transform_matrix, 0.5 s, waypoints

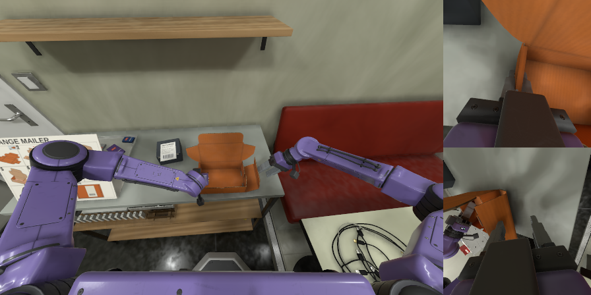R 492 -200 61, -3 62 -79, 4 -78 -62, 56. L 489 107 22, 59 3 -80, 5 -100 0, 13. Base. Camera 126 -1 662, 65 0 -76, 0 -100 0
right matrix: 0.999 0.043 -0.034 0.492 0.055 -0.784 0.618 -0.200 0.000 -0.619 -0.786 0.061; gripper: 0.056
left matrix: 0.803 0.046 0.595 0.489 0.037 -0.999 0.028 0.107 0.595 -0.001 -0.803 0.022; gripper: 0.013
base: 0.000 0.000 0.000

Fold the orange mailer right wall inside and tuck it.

right matrix: 0.999 0.036 -0.028 0.489 0.045 -0.743 0.668 -0.159 0.004 -0.668 -0.744 0.073
left matrix: 0.787 0.045 0.616 0.490 0.034 -0.999 0.029 0.108 0.616 -0.002 -0.787 0.016; gripper: 0.004
